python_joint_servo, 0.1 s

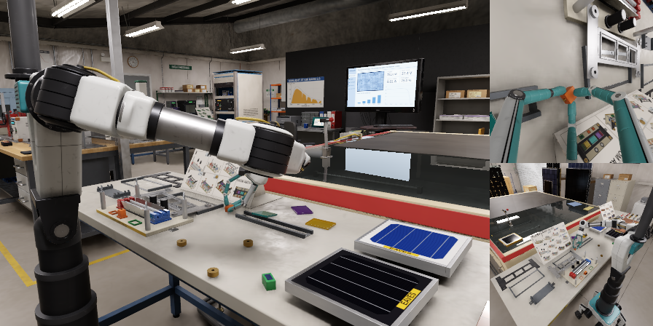R joints 72 37 -86 75 -62 71 140, 526 3 24, -27 60 -76, 45 77 45, 18, tips 0 -18 199, 9 6 198, -15 10 199. Torso joints 378. Base. Camera -93 -925 374, 59 79 -18, 80 -60 -2
arm.servo_j([1.259, 0.643, -1.505, 1.317, -1.077, 1.245, 2.450])
arm.gripper.move(0.018)
arm.move_thumb(0.000, -0.018, 0.199)
arm.move_index(0.009, 0.006, 0.198)
arm.move_middle(-0.015, 0.010, 0.199)
torso.move(0.378)
base.move(0.000, 0.000, 0.000)

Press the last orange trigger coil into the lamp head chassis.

arm.servo_j([1.305, 0.667, -1.512, 1.455, -1.241, 1.179, 2.306])
arm.gripper.move(0.003)
arm.move_thumb(0.000, -0.014, 0.198)
arm.move_index(0.010, 0.006, 0.198)
arm.move_middle(-0.011, 0.005, 0.198)
